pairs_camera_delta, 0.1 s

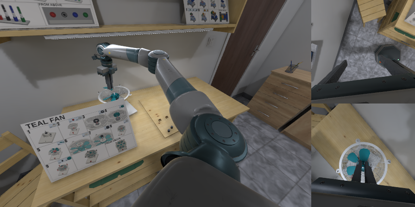R -339 -123 775, -16 75 64, 41 -54 73, 11. L -568 386 -121, 0 76 64, 56 -53 63, 128. Base. Head -56 40. Camera 605, 0 -76 -64

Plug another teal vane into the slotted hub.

R: position x=-6 y=+16 z=+18 rotation rx=+0.4 ry=+0.0 rz=+0.5 grip=-11 | L: position x=+1 y=-1 z=+0 | base forward=+0 left=+0 turn_left=+0.0
